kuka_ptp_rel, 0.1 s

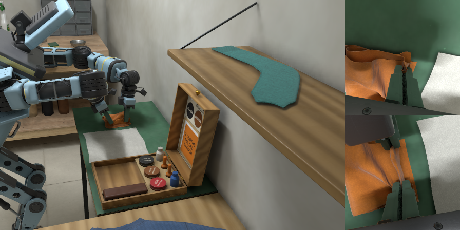R joints 137 25 -114 122 66 -75 100, 489 -96 30, 44 -6 -90, 1 -100 7, 3. L joints 125 -10 -102 48 -72 82 57, 566 -93 30, -11 -7 -99, 1 -100 7, 3. Torso joints 332. Base. Camera 234 -1554 799, 33 83 -44, 94 -34 6

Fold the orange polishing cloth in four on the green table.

R: PTP_REL {A1 0.49, A2 -0.03, A3 -0.71, A4 -0.09, A5 0.47, A6 0.27, A7 -0.35}
R: GRIP(23.2)
L: PTP_REL {A1 -0.37, A2 -0.46, A3 0.25, A4 -1.01, A5 0.21, A6 -0.09, A7 -0.57}
L: GRIP(20.3)
SET_torso({t1 1.1})
